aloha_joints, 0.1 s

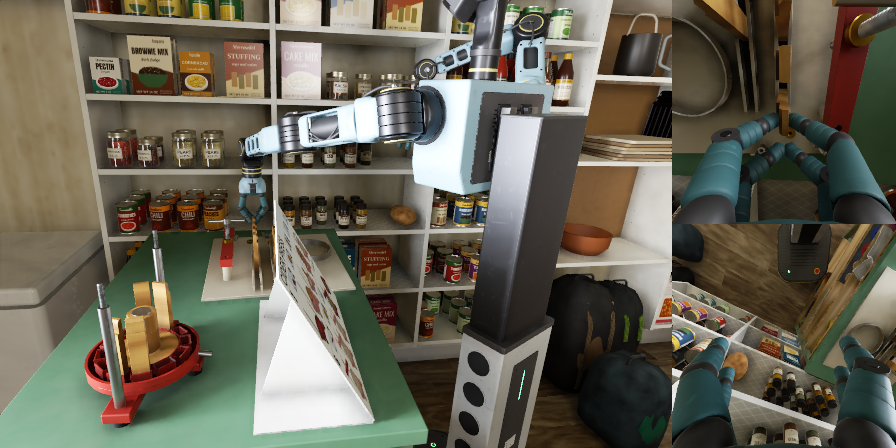R joints -20 147 35 122 -42 66 140, 376 -167 358, 0 0 -100, 0 100 0, 112, tips 19 -66 131, 19 66 131, -19 66 131, -19 -66 131. L joints 78 22 -92 29 -90 77 74, 628 300 117, 0 0 -100, 41 91 0, 4, tips 19 10 131, 19 -11 131, -19 -5 130, -19 7 130. Torso joints 878. Base. Camera -519 825 507, 76 -57 -31, -59 -81 3
[1.353, 0.377, -1.599, 0.508, -1.579, 1.344, 1.283, 0.04, 0.019, 0.010, 0.131, 0.019, -0.011, 0.131, -0.019, -0.005, 0.130, -0.019, 0.007, 0.130, -0.342, 2.557, 0.610, 2.134, -0.740, 1.158, 2.437, 1.00, 0.019, -0.066, 0.131, 0.019, 0.066, 0.131, -0.019, 0.066, 0.131, -0.019, -0.066, 0.131, 0.878, 0.000, 0.000, 0.000]

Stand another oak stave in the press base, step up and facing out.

[1.361, 0.392, -1.599, 0.537, -1.581, 1.351, 1.297, 0.00, 0.019, 0.006, 0.130, 0.019, -0.005, 0.129, -0.019, -0.004, 0.129, -0.019, 0.005, 0.129, -0.341, 2.557, 0.610, 2.135, -0.740, 1.157, 2.437, 1.00, 0.019, -0.066, 0.131, 0.019, 0.066, 0.131, -0.019, 0.066, 0.131, -0.019, -0.066, 0.131, 0.878, 0.000, 0.000, 0.000]
